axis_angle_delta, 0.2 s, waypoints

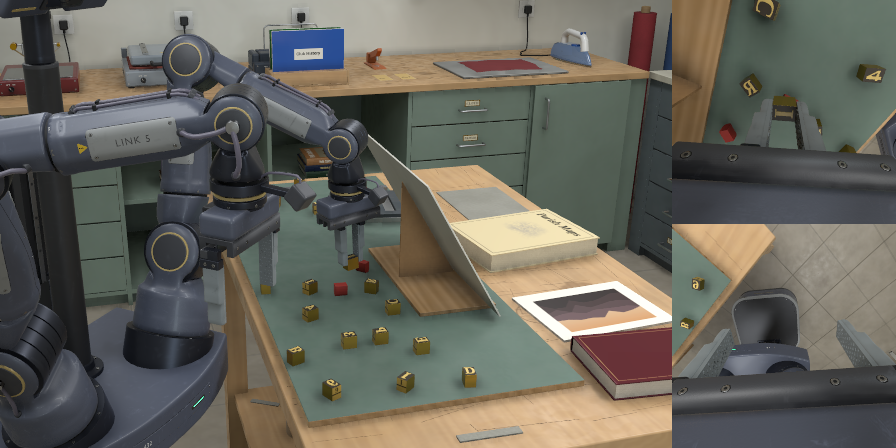R 416 -160 1127, 0 0 -100, 0 -100 0, 110. L 323 365 959, 3 4 -100, -52 -85 -5, 23. Base. Camera 930 -982 1587, -40 84 -36, 90 43 0

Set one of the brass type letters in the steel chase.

right position: 0.0 0.0 0.0; rotation: -0.04 -0.99 -0.12 0.1
left position: -4.3 5.0 0.1; rotation: 0.06 -0.04 -1.00 10.4; gripper: 0.0
base: 0.0 0.0 0.0
